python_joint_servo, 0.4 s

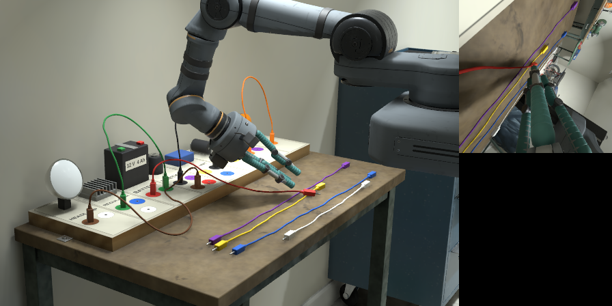R joints -9 8 73 91 -53 78 -3, 411 -114 51, -63 -49 -60, 29 -87 39, 23. Torso joints 877. Base. Camera -179 1340 585, 44 -85 -29, -89 -46 1
arm.servo_j([-0.151, 0.135, 1.278, 1.588, -0.933, 1.361, -0.046])
arm.gripper.move(0.023)
torso.move(0.877)
base.move(0.000, 0.000, 0.000)

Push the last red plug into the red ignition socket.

arm.servo_j([-0.138, 0.218, 1.099, 2.010, -1.013, 0.849, 0.258])
